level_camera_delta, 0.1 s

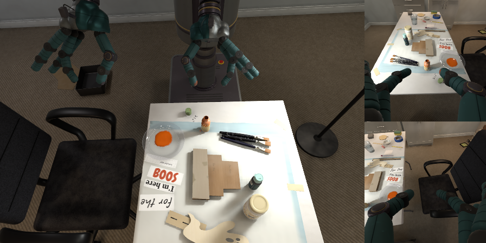R -365 534 539, -11 67 -74, -99 1 15, 70, tips 0 -51 232, 37 164 206, 0 48 235, -37 161 210. L 65 629 584, -3 57 -82, -100 0 4, 89, tips 0 60 232, 37 -164 207, 0 -57 234, -37 -164 207. Camera 808, -5 84 53, 100 6 0

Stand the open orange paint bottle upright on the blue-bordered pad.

R500501499500500500501t500499500m500501500r500504496 L504492504500502500501t500500500i500500500m500500500r500500500
